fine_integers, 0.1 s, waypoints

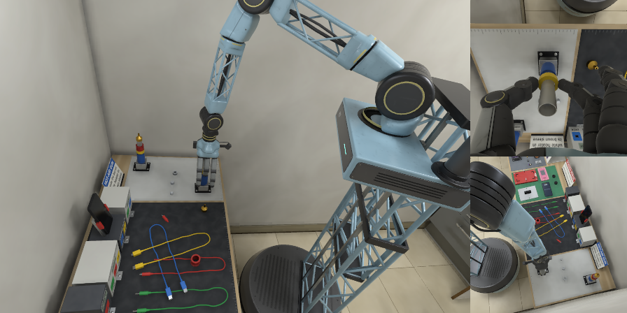R 625 -84 920, 0 0 -100, -33 95 0, 33, tips 0 -30 176, 30 95 177, 0 26 178, -30 94 177. Camera 399 788 1752, 9 -77 -63, -96 -24 16
62515,-8370,91997,-5206,30980,-40,3271,0,-2981,17566,3034,9459,17658,0,2620,17766,-3034,9430,17658

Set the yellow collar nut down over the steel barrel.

62487,-8386,91180,-4311,31018,-14,1740,0,-1697,17190,3034,9419,17676,0,628,17090,-3034,9483,17622
